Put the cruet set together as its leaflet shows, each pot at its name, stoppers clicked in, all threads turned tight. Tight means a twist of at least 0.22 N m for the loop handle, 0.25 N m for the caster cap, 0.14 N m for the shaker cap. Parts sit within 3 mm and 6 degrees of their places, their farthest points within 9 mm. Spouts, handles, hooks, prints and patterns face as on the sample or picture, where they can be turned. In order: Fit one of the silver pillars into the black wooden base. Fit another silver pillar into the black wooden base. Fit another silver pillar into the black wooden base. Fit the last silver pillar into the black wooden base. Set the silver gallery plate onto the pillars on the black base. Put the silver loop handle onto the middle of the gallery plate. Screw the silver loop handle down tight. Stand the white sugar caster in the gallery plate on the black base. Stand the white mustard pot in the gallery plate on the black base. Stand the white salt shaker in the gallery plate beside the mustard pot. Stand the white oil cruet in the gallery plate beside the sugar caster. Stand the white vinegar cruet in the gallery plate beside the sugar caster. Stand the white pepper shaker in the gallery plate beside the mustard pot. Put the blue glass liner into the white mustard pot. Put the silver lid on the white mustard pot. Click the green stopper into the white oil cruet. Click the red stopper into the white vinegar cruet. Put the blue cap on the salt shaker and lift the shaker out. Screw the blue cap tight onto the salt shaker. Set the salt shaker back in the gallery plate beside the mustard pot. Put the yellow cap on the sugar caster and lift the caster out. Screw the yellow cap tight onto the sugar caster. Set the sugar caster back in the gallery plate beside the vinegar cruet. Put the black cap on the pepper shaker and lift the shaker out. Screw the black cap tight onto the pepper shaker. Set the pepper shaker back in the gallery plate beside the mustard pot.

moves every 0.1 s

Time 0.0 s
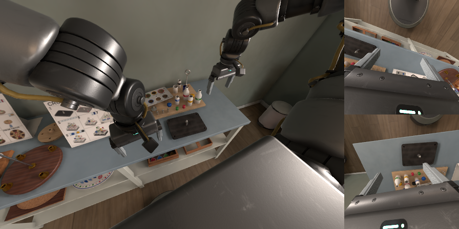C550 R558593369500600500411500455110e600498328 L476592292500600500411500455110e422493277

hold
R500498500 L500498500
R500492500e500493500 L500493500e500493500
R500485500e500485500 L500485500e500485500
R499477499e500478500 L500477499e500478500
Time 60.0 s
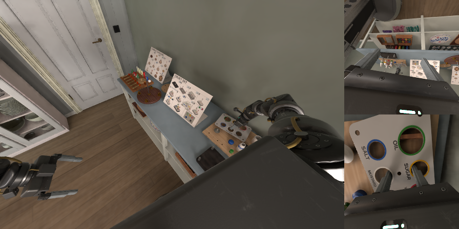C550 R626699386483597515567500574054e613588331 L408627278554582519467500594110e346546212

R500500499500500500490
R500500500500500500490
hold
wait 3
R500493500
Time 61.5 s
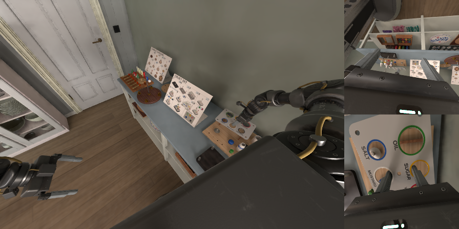C550 R619677379485597516571499570053e630565323 L408627278554582519467500594110e346546213

R471501466499505500500
R467501458500505500500
R465501453500504500500
R465500450500504501500
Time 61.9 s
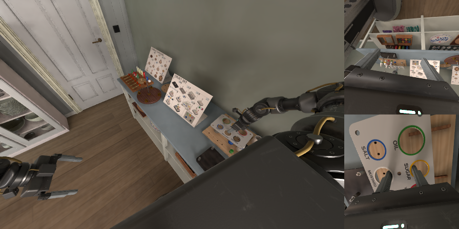C550 R605678362487598517576499565053e634562317 L408627278554582519467500594110e346546212

R466500449500503501500
R467501449499503501500
R467501449499502501500
R467501450500502500500
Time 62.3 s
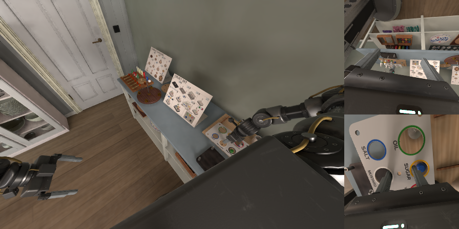C550 R592679342487598518579499561053e637561313 L408627278554582519467500594110e345546212

R468501448500503500500
R469502447
R472503449499502501500e493512508
R477506452
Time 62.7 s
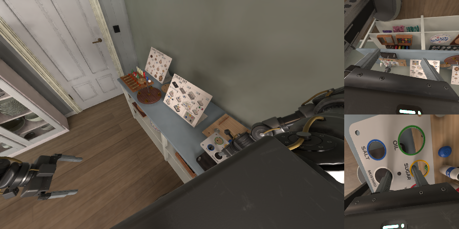C550 R580680322487598518581499559053e635565315 L408627278554582519467500594110e346546213

R483507458500501500500
R490511464
R495514472
R498516483499500501500
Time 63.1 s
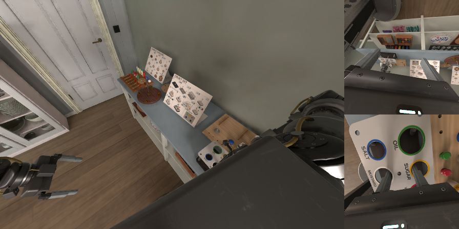C550 R576685309488598518581499558053e632573317 L408627278554582519467500594110e346546212

R499515491
R499509498
hold
R500499500
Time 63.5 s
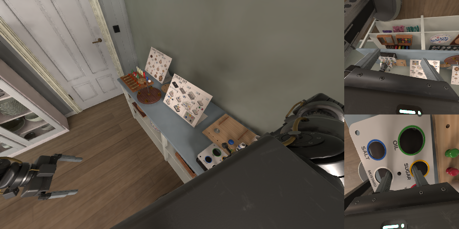C550 R576689308487598518581500558053e630577318 L408627278554582519467500594110e346546212

hold
hold
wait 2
R500504500501500500500
R500508500
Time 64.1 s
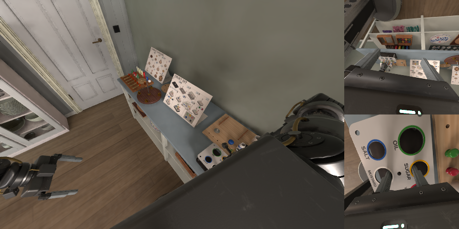C550 R576689308487598518581500558053e630577318 L408627278554582519467500594110e346546212

R500510499
R500509500
R500508500
R500507500
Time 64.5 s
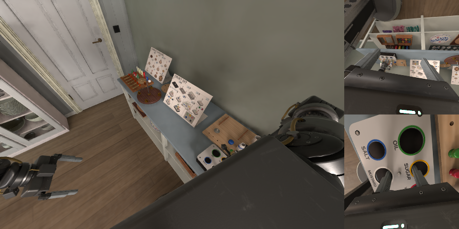C550 R576693308487597519581499558053e628581319 L408627278554582519467500594110e346546212

hold
hold
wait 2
R500501500
R500502500
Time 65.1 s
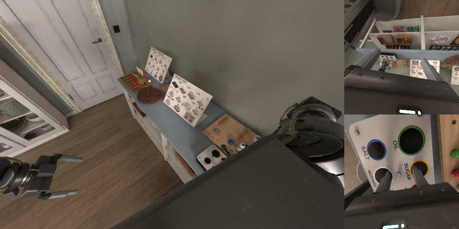C550 R576694308487597519581500558053e628581319 L408627278554582519467500594110e346546212

hold
hold
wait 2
R501503500500500500514
hold
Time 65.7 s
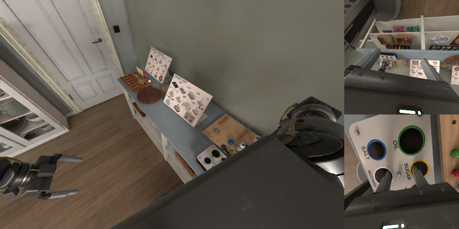C550 R576694308487597519581500558053e628581319 L408627278554582519467500594110e346546213

hold
hold
hold
hold
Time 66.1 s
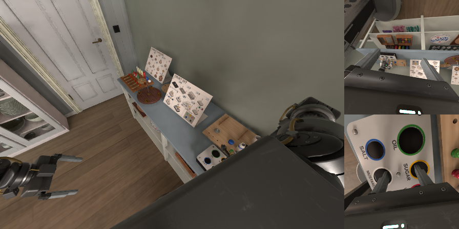C550 R576695308487597518581500558067e628582319 L408627278554582519467500594110e345546212

R499497500
R499492500
R500485500
R501480500
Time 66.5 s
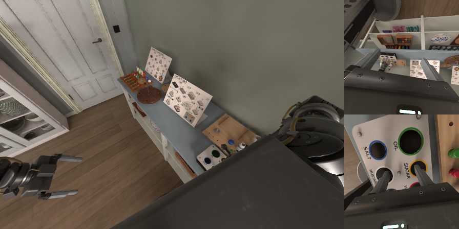C550 R576691308487597519581500558067e629580318 L408627278554582519467500594110e346546212

R502476502499500499500
R504473505497500498500
R505475507496500497500
R505482506496500497500
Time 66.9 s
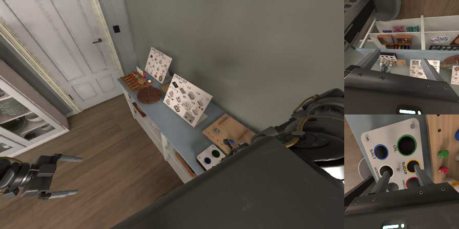C550 R578682310490598515581500558067e633571317 L408627278554582519467500594110e346546213

R504490504497500498500
R502495502
hold
hold
hold
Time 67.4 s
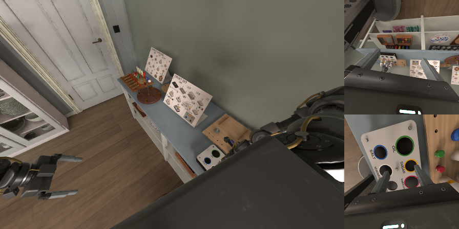C550 R578680310491599513582500558067e634568316 L408627278554582519467500594110e346546213

B500500499
B500500493
B500500480
R501500499 B500500465
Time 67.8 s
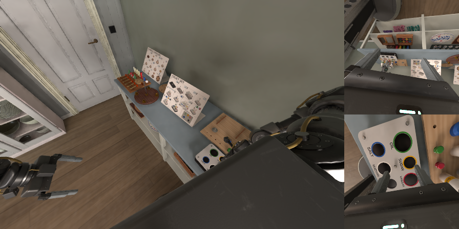C550 R579680310491599513582500558067e634568316 L408627278554582519467500594110e346546213

L502499501 B500500452
B500500443
B500500434
B500500428
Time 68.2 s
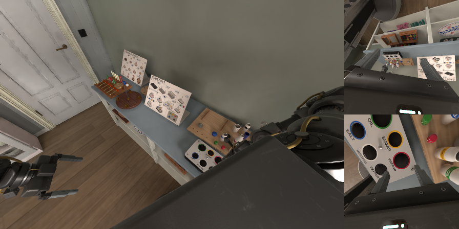C550 R579680310491599513581500558067e631568319 L409627278554582519467500594110e346546208

R501500499 L500500500 B500500425
B500500426
B500500431
B500500436
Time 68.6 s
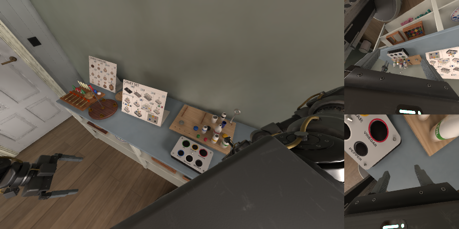C550 R579680310491599513581500558067e631568319 L408627279554582519467500594110e346546209

R499500500 B500500444
B500500455
B500500469
R499499500 L499500499 B500500482
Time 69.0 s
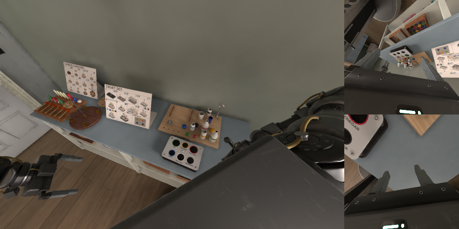C550 R579680310491599513581500558067e633568317 L408627279554582519467500594110e345546212

hold
R498499501 L499500498
L499500499
hold
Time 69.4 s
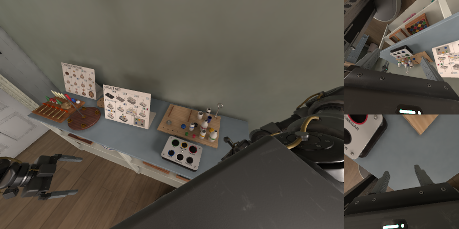C550 R578680310491599513582500558067e634568316 L408627278554582519467500594110e346546213

hold
hold
R501498506
R502496515500499500496
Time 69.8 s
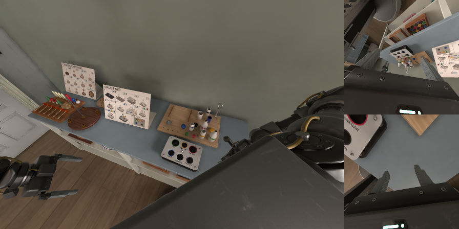C550 R578679312491599513581500558067e634568316 L408627278554582519467500594110e346546213

R504492529501498500500
R506488541501497501493
R508486550501497501500
R510485555500497500496
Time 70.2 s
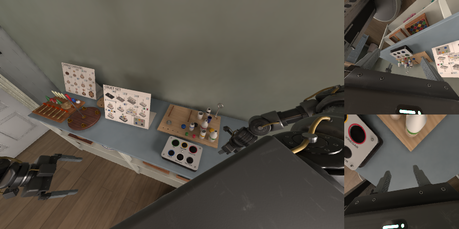C550 R581675328489598514579500561056e635563315 L408627278554582519467500594110e346546213

R510484558501497500500
R509484558501496500497
R509484557501496501500
R509484557501496501496
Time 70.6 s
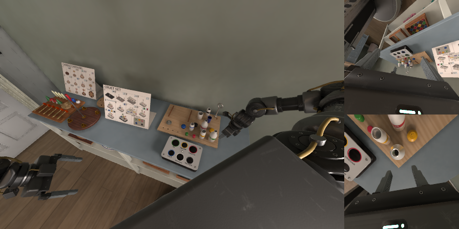C550 R585668351488598514576500565049e635560316 L408627278554582519467500594110e346546212

R509484557501497501500
R509484558501497500497
R509484557501496500500
R509484556501496500497
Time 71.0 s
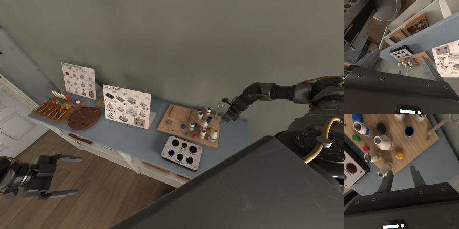C550 R588662373486598514573500569043e631561322 L408627278554582519467500594110e346546212

R508484557501496500500e480500524
R509484557501497500497e476499527
R509484556501497501500
R509486553501497501500
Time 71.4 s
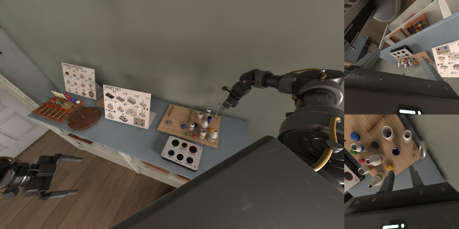C550 R592656395484598514569501572040e622561331 L408627278554582519467500594110e346546212

R507487548501497500500
R506490539501498500496
R505496529501498500500
R504502520
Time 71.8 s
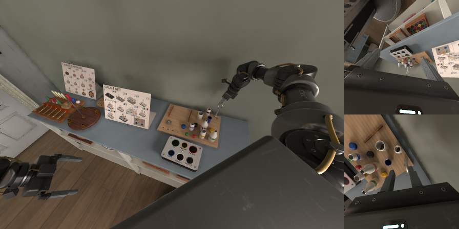C550 R594653410482597514567501575036e610562341 L408627278554582519467500594110e346546212

R502508512
R502511506
R502509502
hold
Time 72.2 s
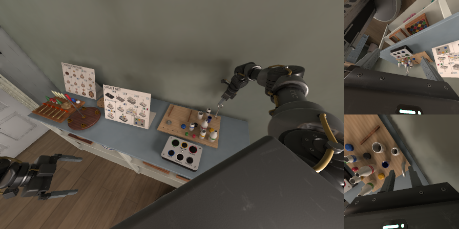C550 R595656412483597515567501575036e605564344 L408627278554582519467500594110e346546212

hold
hold
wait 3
R501502501502503501500
R501505502504507503500
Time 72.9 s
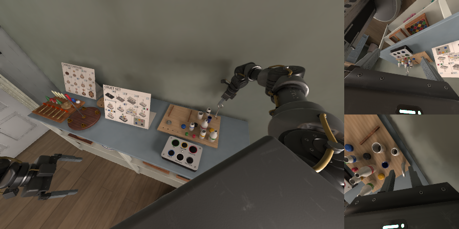C550 R595656412483597516568500574036e606564344 L408627278554582519467500594110e346546212

R502513501504508504500
R502521501503506503500
R502526500
R500526501501501501500
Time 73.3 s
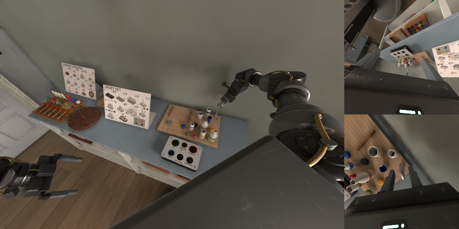C550 R595663413481596521573500568036e608569342 L408627278554582519467500594110e345546213

R499520500
R500514500
hold
hold
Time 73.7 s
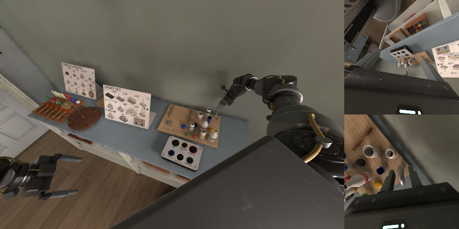C550 R596670413480596522574500568036e606573342 L408627278554582519467500594110e346546212

hold
R500500500500500500464
hold
hold
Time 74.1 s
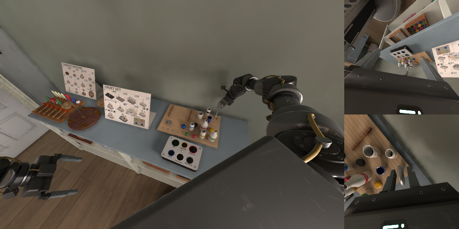C550 R596670413480596522574500568022e606573342 L408627278554582519467500594110e346546212

hold
hold
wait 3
R500497500
R500494500
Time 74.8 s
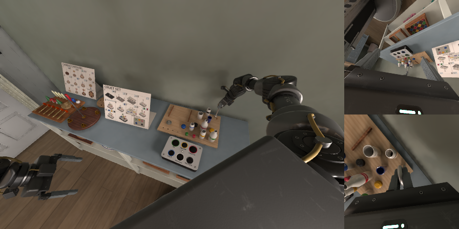C550 R596669413480596522574500568009e606573342 L408627278554582519467500594110e346546212

R500491500
R499489500
R499482499
R499473499
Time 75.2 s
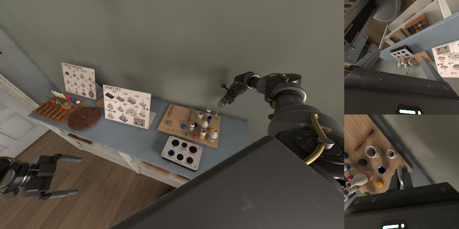C550 R595666413480596522574500568009e607570342 L408627278554582519467500594110e346546212

R496461495500499500500
R491451491500496500500
R484449482500493500500
R476454474500490500500
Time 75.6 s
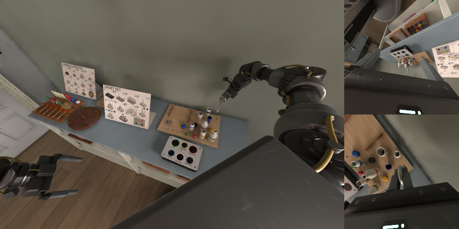C550 R592648409479596521570499571009e615560337 L408627278554582519467500594110e345546212

R469464466500487500500
R463474462499485500500
R459485457499483500500
R458493456499482501500
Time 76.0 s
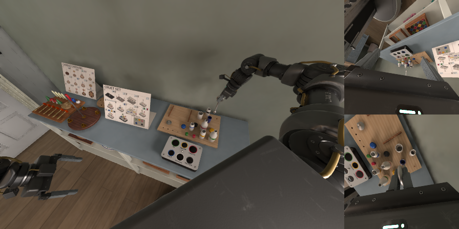C550 R579637395477596517556499583009e623556332 L408627278554582519467500594110e346546213

R457498455499482501500
R457500455499482501500e501499500
R457500455500482500500e498498502
R457500455500482500500e495499505
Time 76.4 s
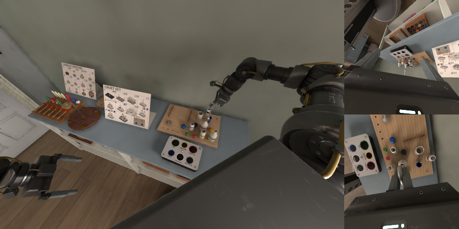C550 R564637380473596511537499593009e624555330 L408627278554582519467500594110e346546213

R457501454499483500500e491501509
R458501454499482501500e488501512
R458500454499482501500
R458500455500482501500
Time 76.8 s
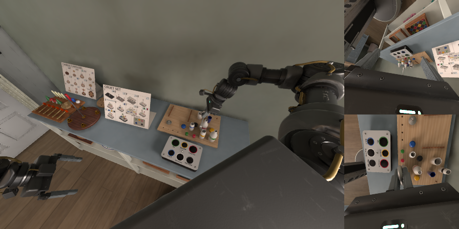C550 R545636360471596504511499599009e620555334 L408627278554582519467500594110e346546212

R459501455500483500500
R458501455499483500500
R459500456499483500500
R462501459499484500500
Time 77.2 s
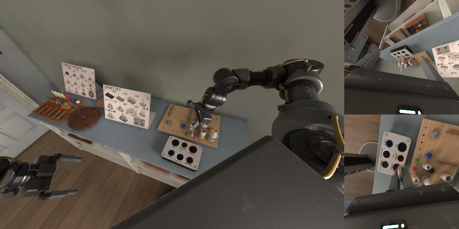C550 R529637343471596497487500599009e608557343 L408627278554582519467500594110e346546212

R468505465500486500500
R474511471500489500500
R482518479500492501500
R488524486499494501500e482515505
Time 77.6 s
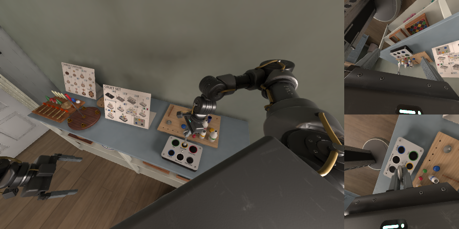C550 R519641331472596492472500596009e596562350 L408627278554582519467500594110e346546212

R494524493
R498519497500499500500
R500511499
hold
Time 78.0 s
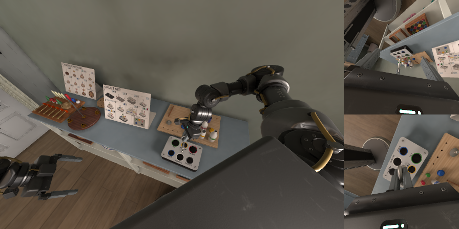C550 R516649329472596491469500595009e593567350 L408627278554582519467500594110e346546212

hold
hold
hold
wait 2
R500505500
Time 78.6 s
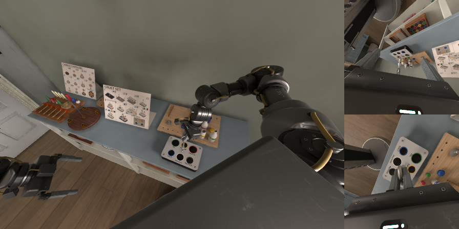C550 R517649329472596491469500595009e593567350 L408627278554582519467500594110e346546212

R500512501
R500518501
R500519501
R500517500
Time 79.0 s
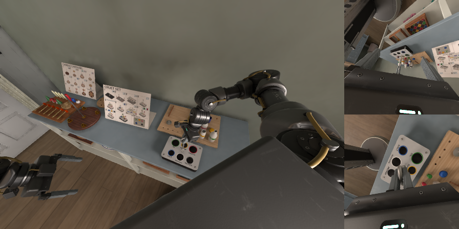C550 R517656329472596491469500595009e593571349 L408627278554582519467500594110e346546212

R500513499
R500509500
R500507500
R500504500
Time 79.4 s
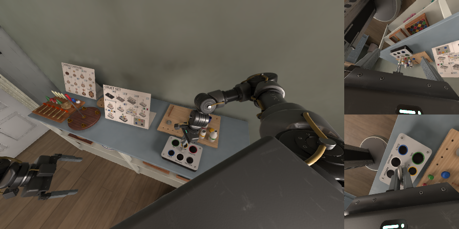C550 R517660329472596491469500595009e592574349 L408627278554582519467500594110e346546213

hold
hold
R500502501500512500500
R500502502500526500500
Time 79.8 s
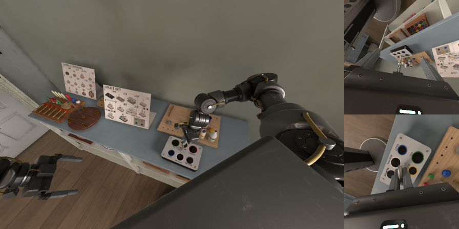C550 R517660330472596494478500598009e593574349 L408627278554582519467500594110e346546213

R500502503500542500500
R501502503500551500500e490506503
R501502504500553501500
R501502504500551501500
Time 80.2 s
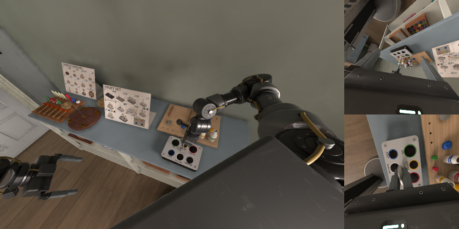C550 R517660331474596512542500591009e589576350 L408627278554582519467500594110e346546213

R501502503500548501500e457498513
R501502503500546501500e443485518
R502502502500544501500e429472518
R502502502500544500500e422469514
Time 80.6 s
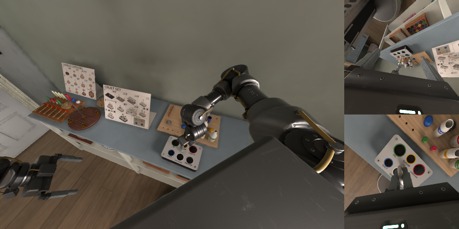C550 R517660331485596525586500550009e568571356 L408627278554582519467500594110e346546213

R503502502500546500500e421470506
R504502502500549500500e428476498
R504502502500553500500e443484495
R505502501500558500500e451482492
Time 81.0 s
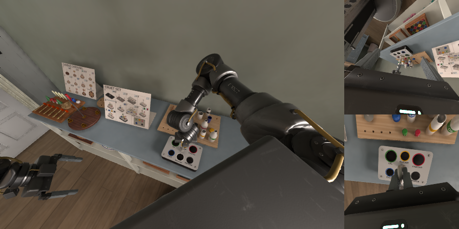C550 R519660332505596529599500485009e541561357 L408627278554582519467500594110e346546213

R505502501501560500500e464485493
R505502500501559500500e482491496
R505502500501559500500e498496500
R505502499501559500500e507499502
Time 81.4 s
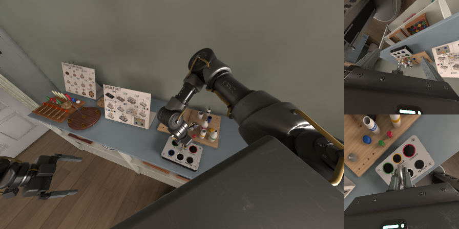C550 R519660331522596519566500425009e532556356 L409627278554582519467500594110e346546213

R504502498501559500500e515501504
R503502498501559500500e522504505
R503502498501560500500
R502502497501560500500
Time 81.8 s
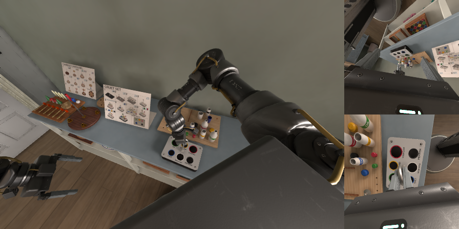C550 R520660330529596497492500400009e540557357 L408627278554582519467500594110e346546213

R501502497501559500500e533508504
R501502498500555500500
R501502498500546500500
R501502499500533499540
